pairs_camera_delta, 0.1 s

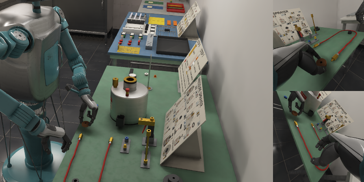R -316 231 1109, -7 87 48, 91 -15 39, 40, tips 15 19 124, 23 74 125, 6 74 125. L -249 156 1402, -24 97 0, -90 -22 37, 20, tips 16 -20 124, 15 -68 125, 6 -44 67. Base. Camera 868, 6 -88 -48

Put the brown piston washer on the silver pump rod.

R: rotation rx=+0.1 ry=+0.0 rz=+0.0 thumb thumb_x=+0 thumb_y=+0 thumb_z=+0 index index_x=+0 index_y=+0 index_z=+0 middle middle_x=+0 middle_y=+0 middle_z=+0 | L: position x=+4 y=-47 z=-26 rotation rx=+0.0 ry=+0.0 rz=+0.0 grip=-15 thumb thumb_x=+0 thumb_y=-5 thumb_z=-1 index index_x=+1 index_y=+5 index_z=-1 middle middle_x=+0 middle_y=+0 middle_z=+0 | base forward=+0 left=+0 turn_left=+0.0
